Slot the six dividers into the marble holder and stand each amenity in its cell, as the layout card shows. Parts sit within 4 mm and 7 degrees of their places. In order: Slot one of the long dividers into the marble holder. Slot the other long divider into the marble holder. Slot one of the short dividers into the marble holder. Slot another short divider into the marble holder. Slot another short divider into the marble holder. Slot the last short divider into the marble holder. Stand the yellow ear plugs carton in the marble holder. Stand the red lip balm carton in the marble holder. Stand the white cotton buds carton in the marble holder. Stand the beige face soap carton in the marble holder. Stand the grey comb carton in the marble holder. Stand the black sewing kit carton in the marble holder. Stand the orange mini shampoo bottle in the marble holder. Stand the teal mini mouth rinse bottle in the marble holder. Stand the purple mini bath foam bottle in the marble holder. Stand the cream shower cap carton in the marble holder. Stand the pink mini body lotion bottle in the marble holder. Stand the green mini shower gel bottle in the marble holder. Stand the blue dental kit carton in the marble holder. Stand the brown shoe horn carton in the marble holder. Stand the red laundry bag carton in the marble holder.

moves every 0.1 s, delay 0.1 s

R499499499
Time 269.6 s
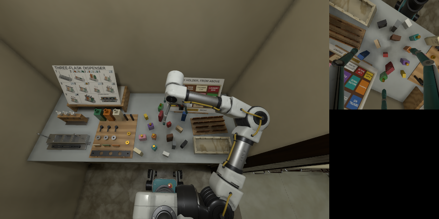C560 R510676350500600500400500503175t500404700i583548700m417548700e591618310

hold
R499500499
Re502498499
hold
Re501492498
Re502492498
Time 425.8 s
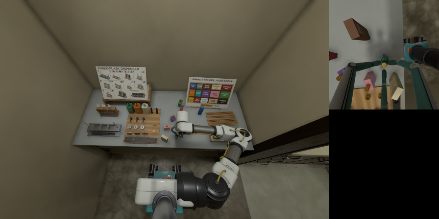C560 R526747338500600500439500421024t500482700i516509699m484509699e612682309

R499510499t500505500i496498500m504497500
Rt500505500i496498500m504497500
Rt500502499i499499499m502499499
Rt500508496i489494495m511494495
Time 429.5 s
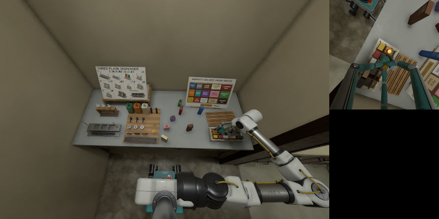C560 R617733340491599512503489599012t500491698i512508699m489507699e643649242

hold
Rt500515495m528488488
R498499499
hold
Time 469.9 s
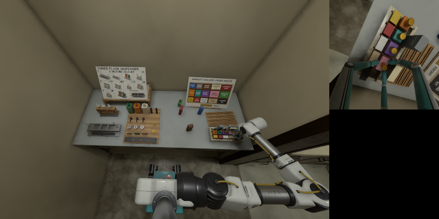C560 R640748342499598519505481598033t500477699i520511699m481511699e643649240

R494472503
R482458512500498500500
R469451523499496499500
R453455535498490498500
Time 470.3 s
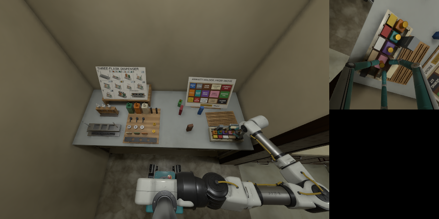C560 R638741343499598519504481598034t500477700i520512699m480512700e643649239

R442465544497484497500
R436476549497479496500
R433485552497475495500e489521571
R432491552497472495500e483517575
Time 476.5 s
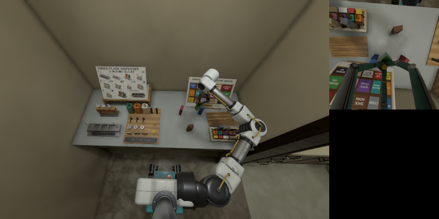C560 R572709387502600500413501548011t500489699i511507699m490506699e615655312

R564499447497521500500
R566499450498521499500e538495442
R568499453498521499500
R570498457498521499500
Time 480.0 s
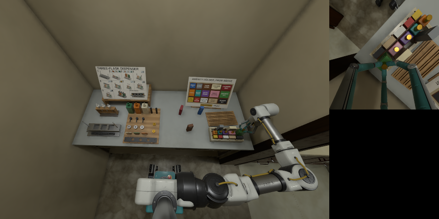C560 R656736342499600494477506597011t500488699i511507699m490506699e642655256

R499500502e499499506
R498501501
R497501500501500499500
R496502498502500499500
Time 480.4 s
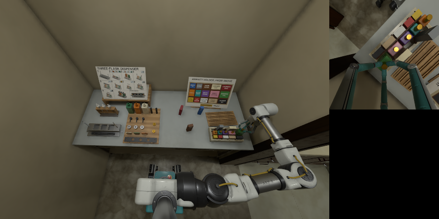C560 R656738343498600493476507597011t500488699i511507699m490506699e642655257

R496503495504500500500
R497504493506500500500
R498505492507500500500
R498507492506500500500
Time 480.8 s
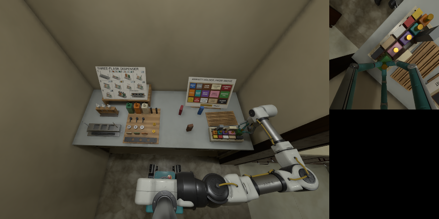C560 R655739343499600496476503597011t500488699i511507699m490506699e643654254

R499511493505500500500
R499515496
R500516497
R500515498
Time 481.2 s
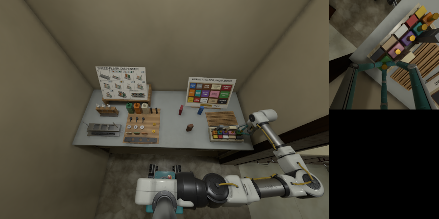C560 R655743341499600502476498597011t500488699i511507699m490506699e643653249

R499509499
hold
hold
R499500499
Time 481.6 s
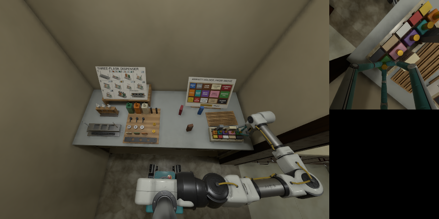C560 R656747341499600503476497597011t500488699i511507699m490505699e643654250

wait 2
Rt500495499i506504500m495503499
Rt500496498i505503499
Rt500496498m495503498
Rt500493500i505503500m492504500
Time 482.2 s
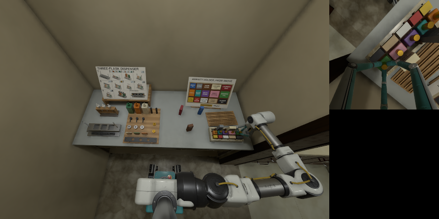C560 R656748341499600503476497597018t500485697i514508698m488507698e643654250

Rt500489502i502501501m496502501
Rt500487502m499501502
Rt500489502
Rt500494501
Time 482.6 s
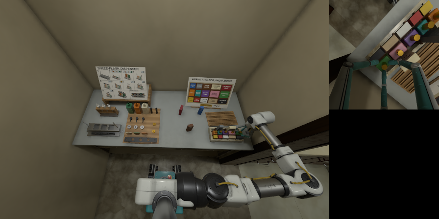C560 R656748341499600503476497597034t500473698i518510699m482510699e643654250

Ri499500501
hold
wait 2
R498486500
R494472503
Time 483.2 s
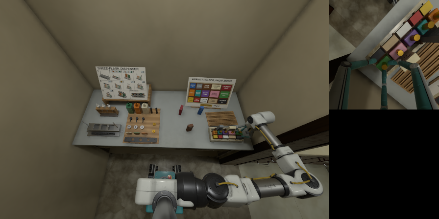C560 R656748341499600503476497597036t500467699i517510700m483510699e643654250

R483456512500501500500
R470448522500503500500
R456452534499506500500
R445461543499508500500
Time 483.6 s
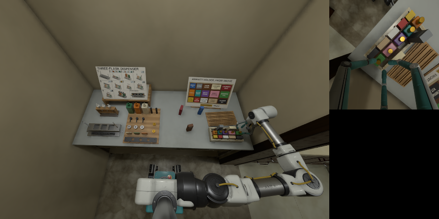C560 R650734346499600503478497598036t500467699i517510700m483510699e643653251

R438474549499511500500
R435483552499512500500
R433491553499514500500e483508561
R433495553499514500500
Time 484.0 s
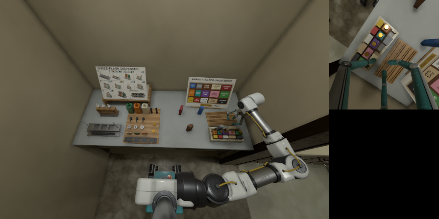C560 R630726362499600502490498599036t500467699i517510700m483510699e640656266

R433498553499514499500
R433500552499514499500
R433502552500514499500
R433505552500513500500
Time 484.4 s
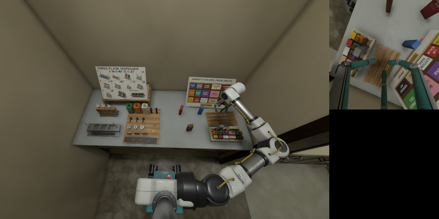C560 R609726380500600500507500600036t500467699i517510700m483510699e632658287

R436512550500511500500
R442519545500509500500
R457524533e466511535
R473524519e479509520
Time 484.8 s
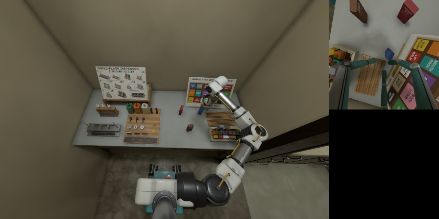C560 R589730396500600499519501598036t500467699i517510700m483510699e619662307

R488517507
hold
R499502500
hold
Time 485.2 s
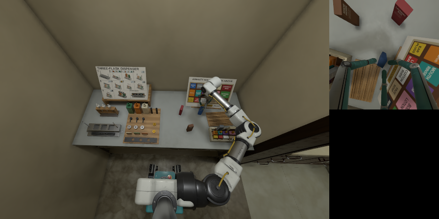C560 R584736399500600499520501598036t500467699i517510700m483510699e614664312

hold
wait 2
R499506500
R499514500
R499517500
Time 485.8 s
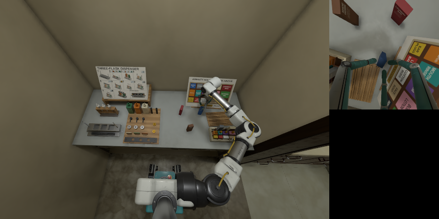C560 R584737400500600500520500598036t500467699i517510700m483510699e613664312

R499514500
hold
R498503499
hold
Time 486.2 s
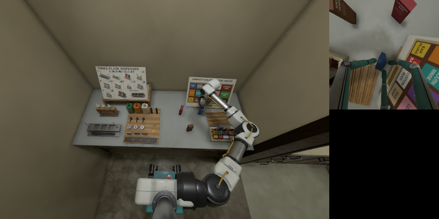C560 R584742400500600500520500598036t500467699i517510700m483510699e613667312

hold
hold
Rt500508500i494496500m505497501
hold
Rt500506500i494496500m506497501
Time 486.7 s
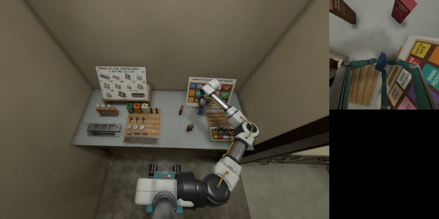C560 R584742400500600500520500598032t500469699i516509700m484509700e613667312

Rt500503500i493496500m507496500
Rt500505500i494496500m508495499
Rt500507500i494495500m508494498
Rt500509499i493493498m509492497
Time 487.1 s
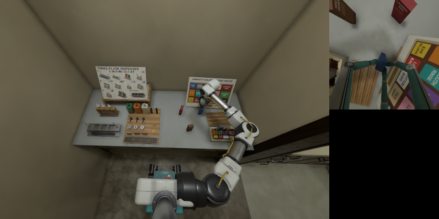C560 R584742400500600500520500598019t500473700i508506701m492506701e613667312

Rt500511498i491491496m509490496
Rt500511497i492490496m508489496
Ri494490496m506488496
hold
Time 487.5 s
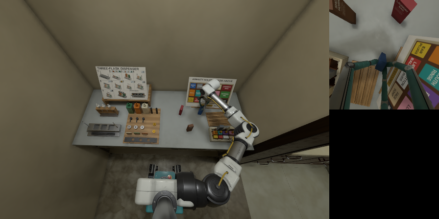C560 R584742400500600500520500598015t500473701i506505701m495505700e613667312

hold
R500488498
R501476495
R507460483501499500500
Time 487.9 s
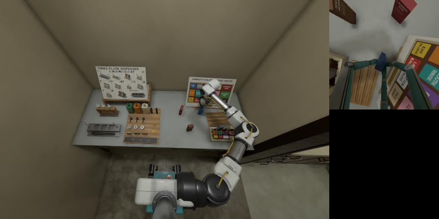C560 R584742400500600499520500598015t500472701i506503700m494503700e613667312

R513453467500498500500
R522457449499495500500
R529469435498493500500e543485447
R533482427498492500500e544488438
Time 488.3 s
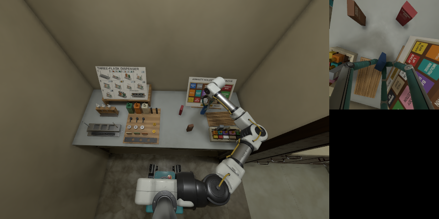C560 R588729391500600500518500598015t500472701i506503700m494503700e621662305

R534492425498492500500e541490433
R532499427498492500500e535493433
R528503435498493500500e528492438
R520505451
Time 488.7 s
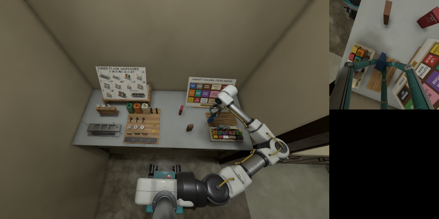C560 R600725368501600499509501600015t500472701i506503700m494503700e634659284

R513507467
hold
R502503492
R499500497499500500500
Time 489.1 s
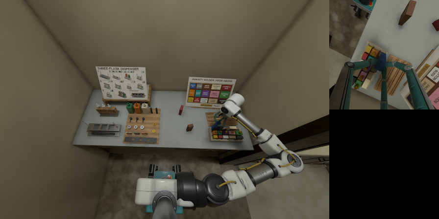C560 R605728355501600498505502600015t500472701i506503700m494503700e639657271

hold
hold
hold
hold
R499501499
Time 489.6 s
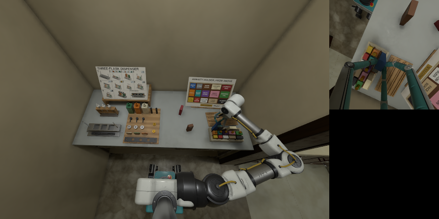C560 R605728354500600497505503600015t500472701i506503700m494503700e639657271

R499504499
R500506498
R501505497500499500500
R501505497
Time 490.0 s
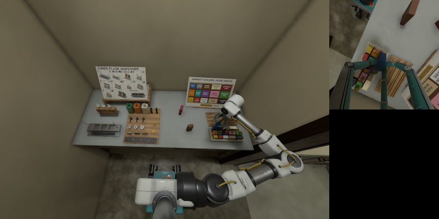C560 R605730354500600497505503600015t500472701i506503700m494503700e639657271

R501505497
R500506498
R499507498
R498511499
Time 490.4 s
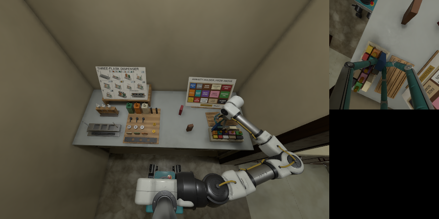C560 R606732354500600497504503600015t500472701i506503700m494503700e640658270

R498515499
R498517500
R498515500
R498510500
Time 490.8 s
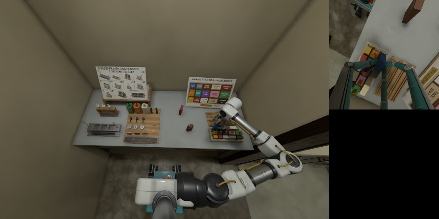C560 R606737354500600497504503600015t500472701i506503700m494503700e639659270

R498504499
hold
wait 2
Rt500492500i505503499m495503499
hold
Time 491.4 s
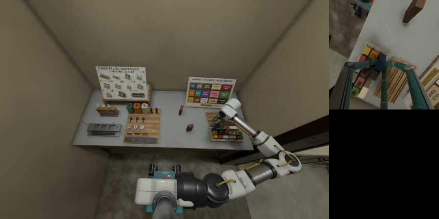C560 R606739354500600497504503600015t500472701i506503700m495503700e639660271

Rt500492500i505503499m495503499
Rt500495499i507504500m493504500
Rt500500499i507504501m493504501
Rt500503500i505503501
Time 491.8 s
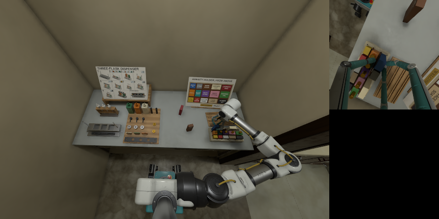C560 R606739354500600497504503600031t500462700i513507699m488507699e639660271

Rt500504500
hold
hold
R497484499
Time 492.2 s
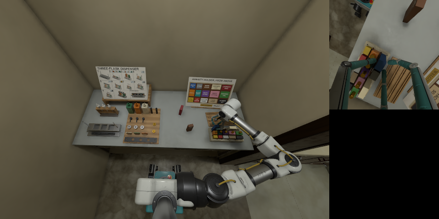C560 R606739354500600497504503600036t500466700i517509700m483509700e639660271

R491470500
R472457501500498500500
R451455501500495500500
R431463503501491500500e489497532
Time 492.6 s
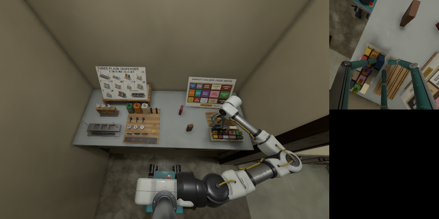C560 R601730354500600498503502600036t500466700i517509700m483509700e639658272

R419476503501488500500e483500542
R413491503501486500500e478504548
R413505504501486500500
R421523503501488500500
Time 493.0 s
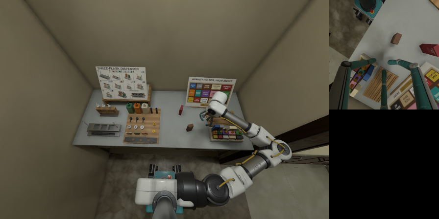C560 R575723356501600499490501599036t500466700i517509700m483509700e634658285

R432537502501490501500
R454542500
R474537499
R490524499
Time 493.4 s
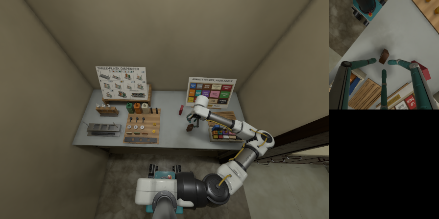C560 R555734357501600500479501598036t500466700i517509700m483509700e626664298

hold
hold
R499500499
hold
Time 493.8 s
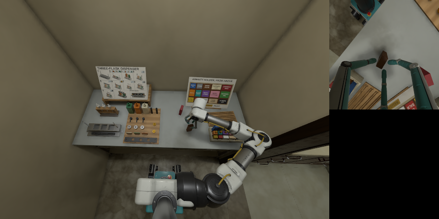C560 R554739357500600500479500598036t500466700i517509700m483509700e624667299

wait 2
R498506500
R497514500
R497517500
R498514499
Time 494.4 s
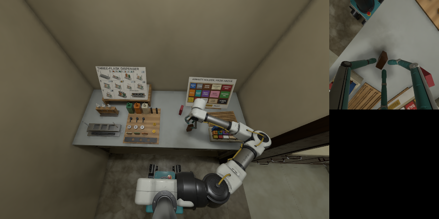C560 R553741357500600500479500598036t500466700i517509700m483509700e624668299

R499508499
hold
hold
hold
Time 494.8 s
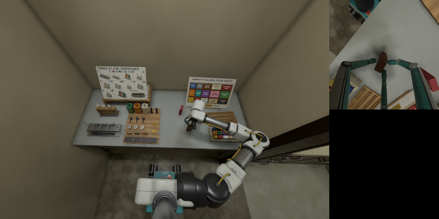C560 R553745357500600500479500598036t500466700i517509700m483509700e624670299

hold
Rt500509500i494497501m506497501
hold
Ri493496500m507496500
Rt500503499i491495498m508495498
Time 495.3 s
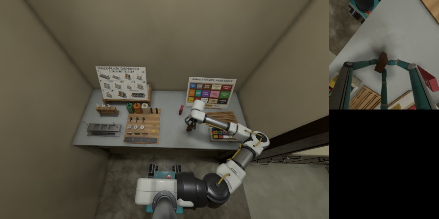C560 R553745357500600500479500598025t500473700i513508701m487508701e624670299

Rt500505499i490494497m509494498
Rt500507498i490493496m509493497
Rt500510498i491492496m508492497
Rt500512498i492491497m507491497
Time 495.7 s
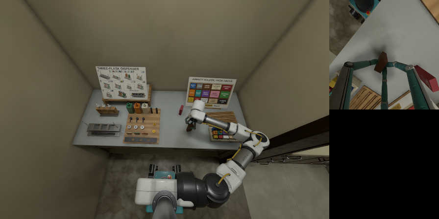C560 R553745357500600500479500598015t500473700i506505700m494505700e624670299

Rt500512497i493490496m507490496
Rt500513497i494489497m507489496
hold
hold
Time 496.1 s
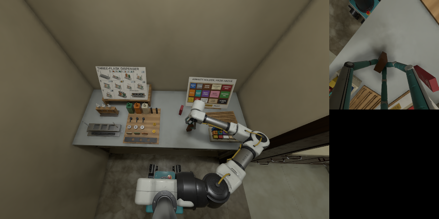C560 R553745357500600500479500598014t500473700i505504700m494504700e624670299

hold
hold
R499499499
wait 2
R500488499
R500475499e504485499
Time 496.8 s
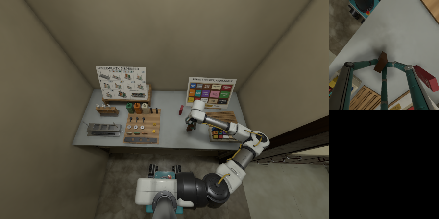C560 R553745357500600500479500598014t500473700i505504700m494504700e624670299

R503453499e505477499
R508437499
R518427498
R529425497499501499500
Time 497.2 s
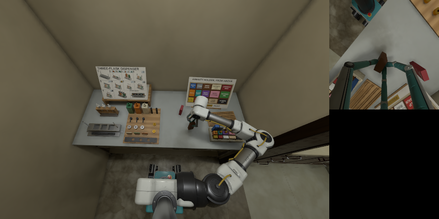C560 R555730357500600500479500598014t500473700i505504700m494504700e625665299

R544432496499503499500
R557442496499505499500
R569457495499507498500
R577471495499508498500
